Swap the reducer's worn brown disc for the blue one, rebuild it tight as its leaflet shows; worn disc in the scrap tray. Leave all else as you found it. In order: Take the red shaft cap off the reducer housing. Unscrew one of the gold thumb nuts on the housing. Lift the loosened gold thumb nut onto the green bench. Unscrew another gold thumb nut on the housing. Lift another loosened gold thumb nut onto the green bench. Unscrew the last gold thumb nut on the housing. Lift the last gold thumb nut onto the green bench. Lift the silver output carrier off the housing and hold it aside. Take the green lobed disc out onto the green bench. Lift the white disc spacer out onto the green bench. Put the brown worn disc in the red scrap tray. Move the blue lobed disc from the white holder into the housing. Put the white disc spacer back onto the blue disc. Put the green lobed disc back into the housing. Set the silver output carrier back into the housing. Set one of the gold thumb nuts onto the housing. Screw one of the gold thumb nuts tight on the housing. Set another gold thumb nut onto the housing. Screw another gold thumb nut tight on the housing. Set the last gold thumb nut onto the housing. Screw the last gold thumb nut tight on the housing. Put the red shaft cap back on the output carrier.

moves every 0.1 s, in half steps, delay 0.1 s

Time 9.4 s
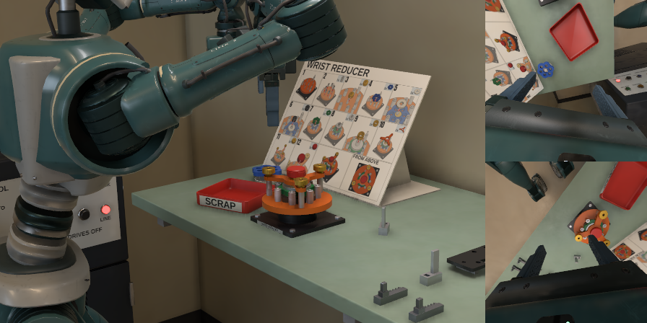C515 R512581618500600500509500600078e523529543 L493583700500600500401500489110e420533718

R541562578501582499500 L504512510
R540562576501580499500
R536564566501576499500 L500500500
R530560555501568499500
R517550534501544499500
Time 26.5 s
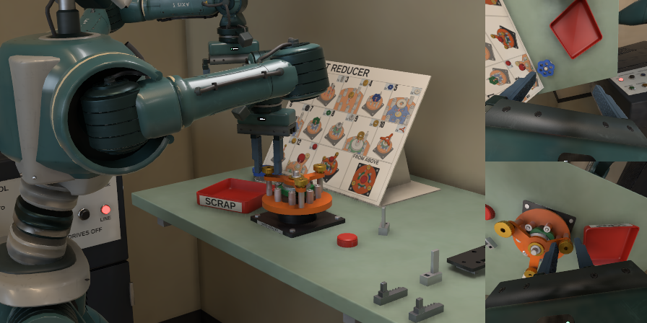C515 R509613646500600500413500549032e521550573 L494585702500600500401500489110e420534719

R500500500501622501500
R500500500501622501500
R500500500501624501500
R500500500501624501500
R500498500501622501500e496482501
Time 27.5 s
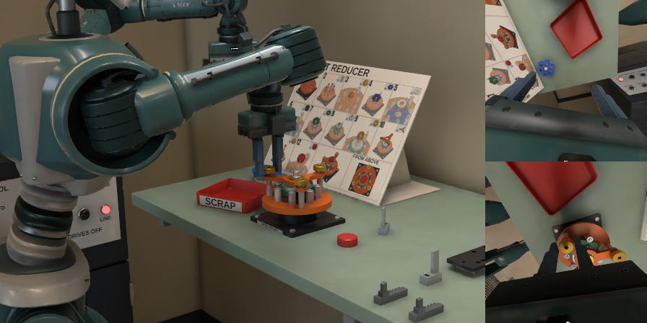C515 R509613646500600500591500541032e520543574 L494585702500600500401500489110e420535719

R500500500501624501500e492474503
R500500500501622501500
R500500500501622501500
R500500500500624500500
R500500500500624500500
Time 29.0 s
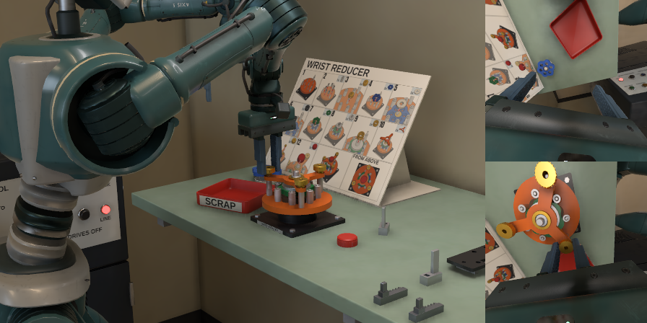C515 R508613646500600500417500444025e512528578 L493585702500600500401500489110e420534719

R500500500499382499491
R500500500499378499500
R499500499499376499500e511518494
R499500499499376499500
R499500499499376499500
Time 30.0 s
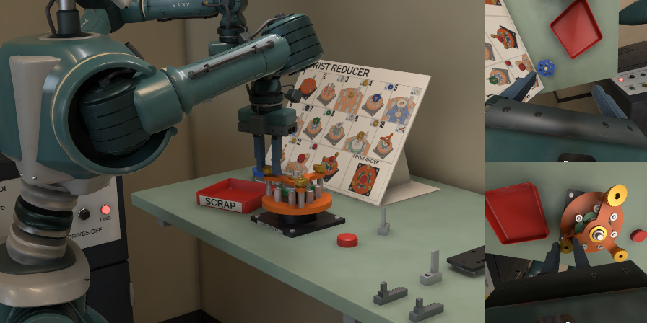C515 R509612647500600501590501456025e518540574 L494585702500600500401500489110e420534719

R500502497499376499500
R500502497499376499500
R500502497499376499500
R500502497499376499500e501508501
R501502499499378499500
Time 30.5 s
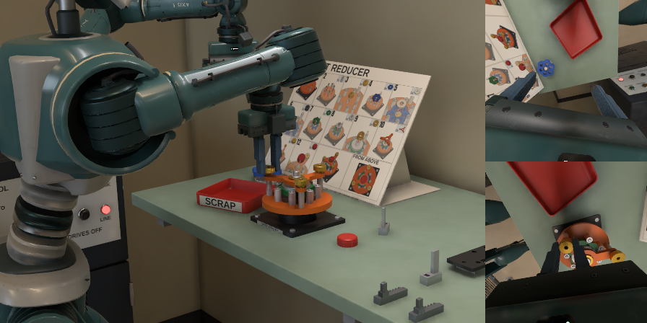C515 R509612647499600500579500562025e520545573 L494585702500600500401500489110e420534719

R501502499500378497500
R501502499500376497500
R501502499499376499500
R501502499499376499500
R501502499499376499500
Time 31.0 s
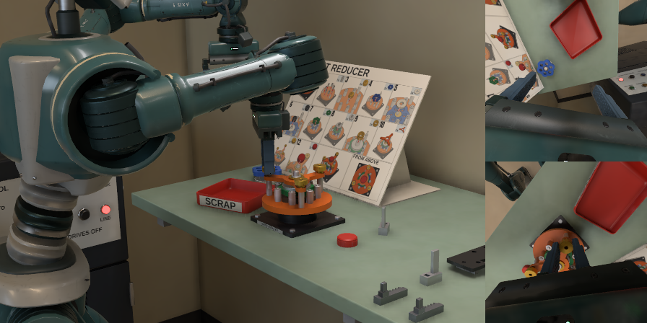C515 R509612647500600500480500598025e521548573 L493585702500600500401500489110e420534719

R500502500499376499500
R500502500499384499500
R500502500500426497500
R500502500500472497500
hold
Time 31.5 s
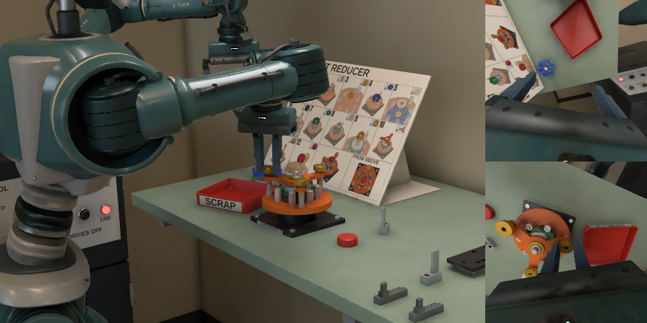C515 R509612646499600500408499538025e521551573 L494585702500600500401500489110e420534719

hold
R500502500499500499510
R500502500499510499507
R500502500500552500500
R500500503501596501500e497486503
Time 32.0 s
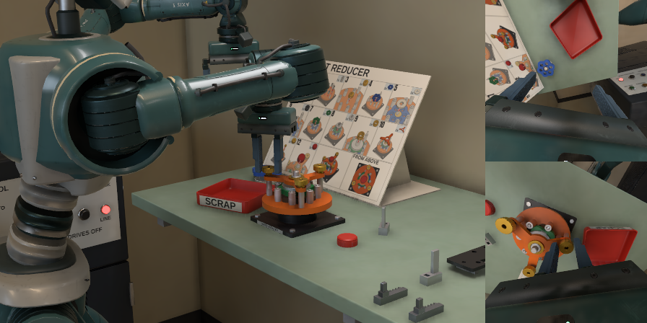C515 R509612646500600500408500538032e521551573 L494585702500600500401500489110e420534719

R500498500501618501500
R500498500500622500500
R500500500500624500500
R500500500501624501500
R500500500501624501500
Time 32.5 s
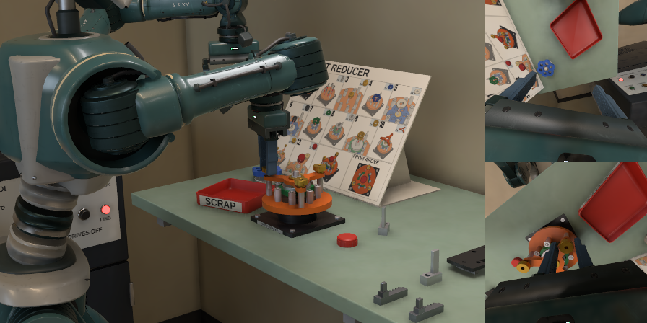C515 R509612646500600500481500598032e520547573 L494585702500600500401500489110e420534719

R500500500501624501500
R500500500500622500500e494482503
R500500500500622500500
R500500500501624501500
R500500500501624501500
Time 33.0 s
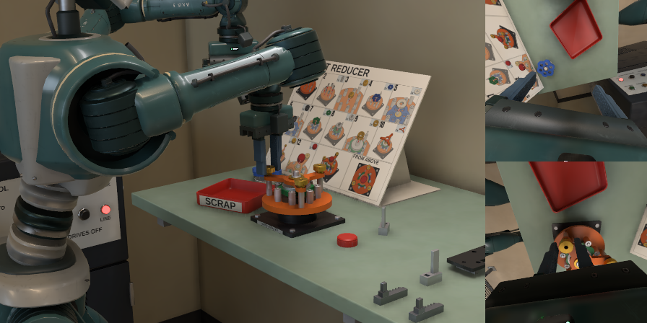C515 R509612646500600500580500561032e520544574 L493585702500600500401500489110e420535719

R500498500501624501500
R500500500500624500500e492478506
R500500500500622500500
R500500500503622500500
R500500500503624500500
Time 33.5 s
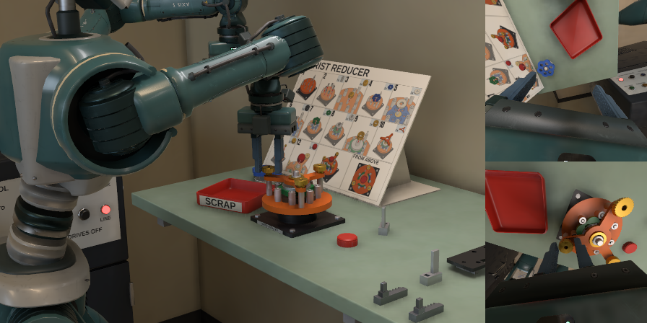C515 R509612646500600500589500455032e518540575 L494585702500600500401500489110e420534719

R501500499501624501500
R500498500501624501500
R500498500501622501500e486472509
R499500501501622501500
R500500500501624501500
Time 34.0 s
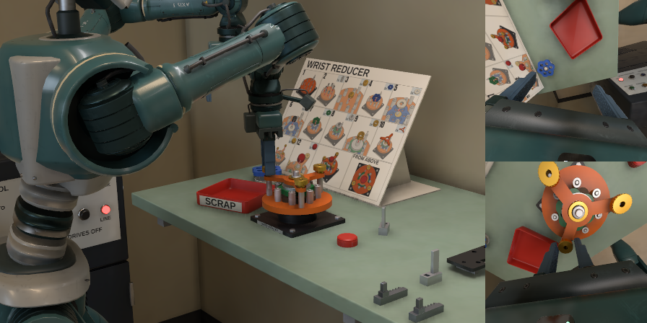C515 R509612646500600500500500400032e516534575 L494585702500600500401500489110e420534719

R500500500501624501500
R500498500501614501487
R500498500500574500500
R500500500500520500500
R500502500499454501500
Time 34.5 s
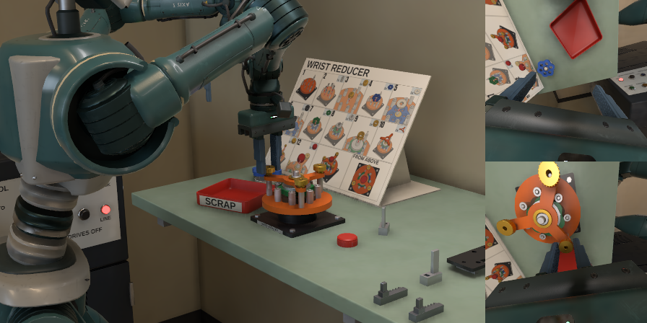C515 R508612646500600500417501444025e512528577 L493585702500600500401500489110e420534719

R500502500499404501500
R500502500499380499492
R500502500499376499500
R500502500499376499500
R500502500499376499500
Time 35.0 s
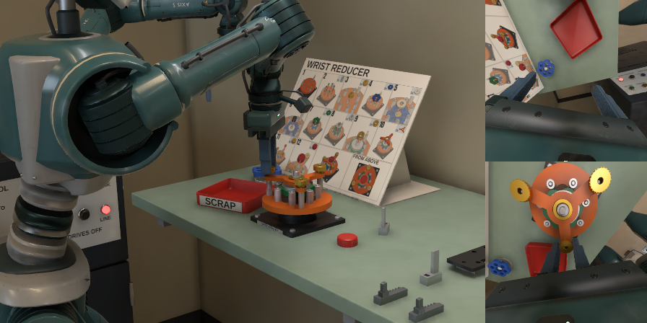C515 R509612647500600500478500402025e515533576 L494585702500600500401500489110e420534719

R499502499499376499500
R499502499499376499500
R499502499499376499500
R499502499499376499500e506516497
R499502499497376497500
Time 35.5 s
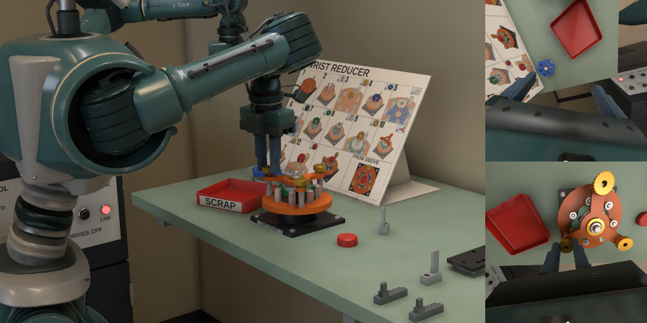C515 R509612647500600501578501437025e518539574 L494585702500600500401500489110e420534719

R499502499497376497500
R499502499499376499500
R499502499499376499500
R500502497499376499500
R501502499499376499500
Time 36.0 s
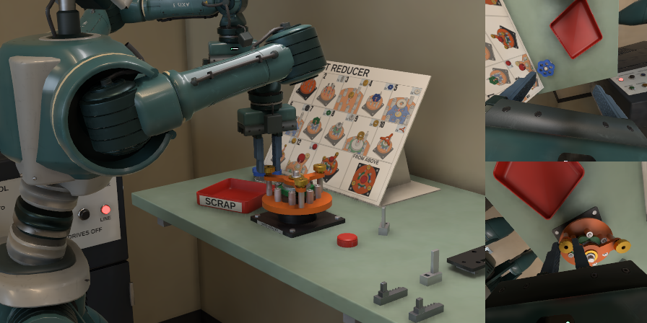C515 R509612647500600500591500542025e520544574 L494585702500600500401500489110e420534719

R501502499499376499500
R500502500499376499500
R500502500499376499500e500506503
R500502500499376499500
R500504500500376497500
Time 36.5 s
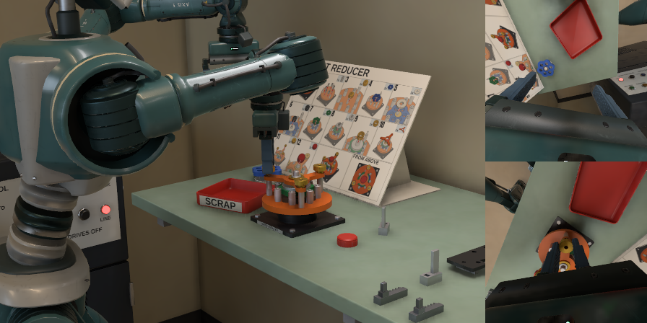C515 R509612647499600500502500600025e521547573 L494585702500600500401500489110e420534719

R500504500499378499500
R500504500499378499500
R500504500499384499500
R500504500499424499500
hold
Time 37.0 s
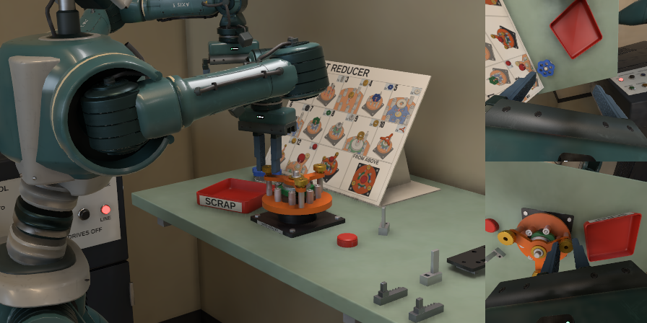C515 R509612646500600500412499548025e521550573 L494585702500600500401500489110e420534719

hold
hold
R500504500500500500510
R500504500500510500508
R500502500500552500500
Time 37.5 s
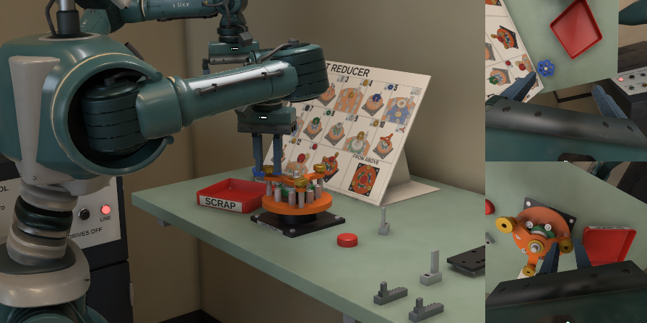C515 R509612646499600500407499536032e521550573 L493585702500600500401500489110e420534719

R500498500500596500500
R500498500500618500500
R500500500500622500500e497484500
R500500500500624500500
R500500500501624501500
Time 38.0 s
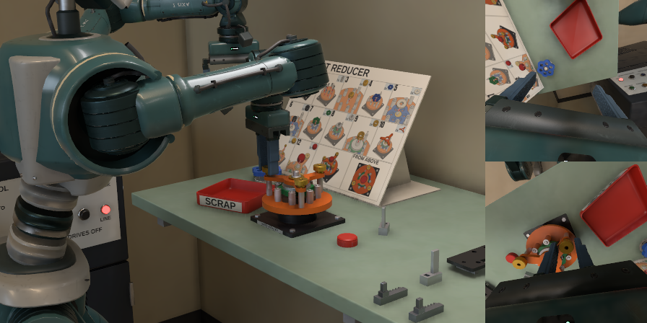C515 R509612646500600500470500596033e521549573 L494585702500600500401500489110e420534719

R500500500503624500500
R500500500501622501500
R500500500501624501500e496482501
R500500500501624501500
R500498500500624500500
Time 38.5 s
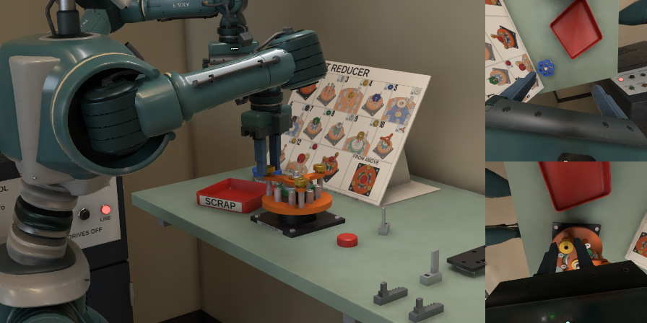C515 R509612646500600500573500569033e520545573 L494585702500600500401500489110e420534719

R500500500500624500500
R500500500501622501500
R500500500501622501500
R501498499501624501500e493478504
R500498500501624501500
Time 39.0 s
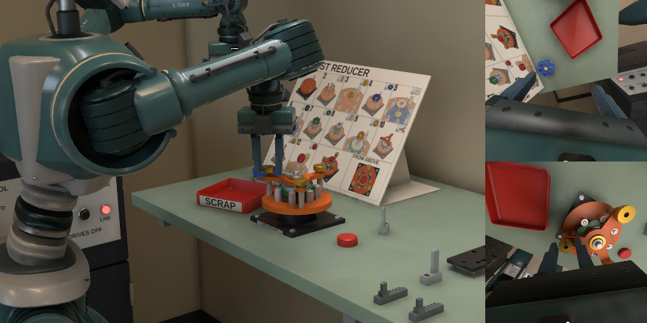C515 R509612646500600500594500466033e519541574 L494585702500600500401500489110e420534719

R500500500500624500500
R500500500500622500500
R500500500501622501500
R500500500503624500500
R500500500501624501500e484472507
